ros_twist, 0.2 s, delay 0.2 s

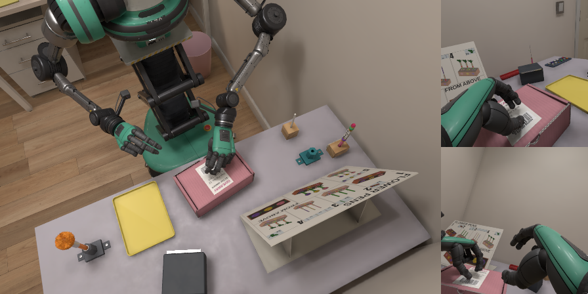R 457 -191 188, 72 52 -46, 59 -11 80, 50, tips 15 14 125, 23 79 126, 7 80 125, -10 40 66, -22 39 60. L 561 -73 100, 18 -55 -82, -89 26 -37, 20, tips 15 -29 125, 24 -64 125, 6 -64 126, -10 -41 66, -22 -39 60. Camera 924 -205 950, -42 21 -88, 51 86 -4

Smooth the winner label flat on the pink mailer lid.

right_twist: {linear: {x: 0.001, y: 0.001, z: 0.002}, angular: {x: 0.00, y: 0.00, z: 0.00}}
right_gripper: {position: 0.050}
right_thumb: {thumb_x: 0.000, thumb_y: 0.000, thumb_z: 0.000}
right_index: {index_x: 0.000, index_y: 0.000, index_z: 0.000}
right_middle: {middle_x: 0.000, middle_y: 0.000, middle_z: 0.000}
right_ring: {ring_x: 0.000, ring_y: 0.000, ring_z: 0.000}
right_little: {little_x: 0.000, little_y: 0.000, little_z: 0.000}
left_twist: {linear: {x: 0.001, y: 0.001, z: -0.003}, angular: {x: 0.00, y: 0.00, z: 0.00}}
left_gripper: {position: 0.024}
left_thumb: {thumb_x: -0.012, thumb_y: 0.017, thumb_z: 0.003}
left_index: {index_x: 0.000, index_y: 0.000, index_z: 0.000}
left_middle: {middle_x: 0.000, middle_y: 0.000, middle_z: 0.000}
left_ring: {ring_x: 0.000, ring_y: 0.000, ring_z: 0.000}
left_little: {little_x: 0.000, little_y: 0.000, little_z: 0.000}
